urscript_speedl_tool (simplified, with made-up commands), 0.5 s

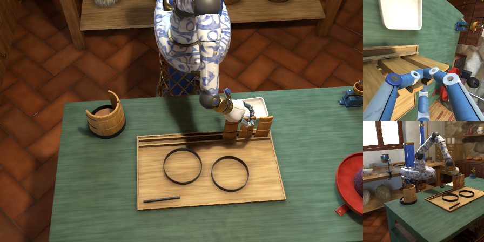R 280 1286 845, 70 70 13, 68 -62 -38, 2, tips 0 -6 146, 7 2 146, -12 7 147. Base. Camera 1442, 0 84 54, 100 0 0

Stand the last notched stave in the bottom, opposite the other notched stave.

speedl(in_tool([0.090, 0.012, -0.077, 0.01, 0.01, -0.01]), a=5)
rq_move(238)
set_thumb([0.000, 0.000, 0.000])
set_index([0.000, 0.000, 0.000])
set_middle([0.000, 0.000, 0.000])
set_base([0.000, 0.000, 0.000])
